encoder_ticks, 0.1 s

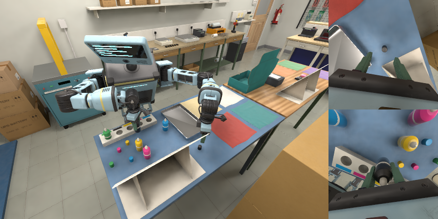R joints 136 21 -93 107 104 -88 25, 439 -42 110, -1 0 -100, 86 -51 0, 39. L joints 132 38 -96 69 -82 94 -88, 629 298 108, 0 0 -100, 87 -49 0, 60. Torso joints 349. Base. Camera 1089 -61 740, -75 22 -63, 29 96 -1
3595,2292,987,3267,3233,1046,2338,39,3551,2477,957,2834,1111,3114,1049,60,349,0,0,2048

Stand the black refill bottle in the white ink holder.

3613,2366,980,3339,3246,1046,2334,34,3553,2477,957,2835,1112,3116,1049,60,348,0,0,2048
